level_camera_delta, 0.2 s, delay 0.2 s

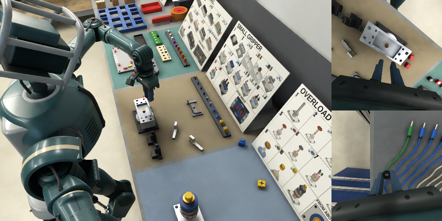R 163 861 80, 1 100 0, 82 -1 57, 20. L -128 828 952, 0 100 1, -59 -1 81, 20. Base. Camera 938, -5 69 72, 100 7 0

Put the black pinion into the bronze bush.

R500499501500500500481 L499500501500500500500 B509558498
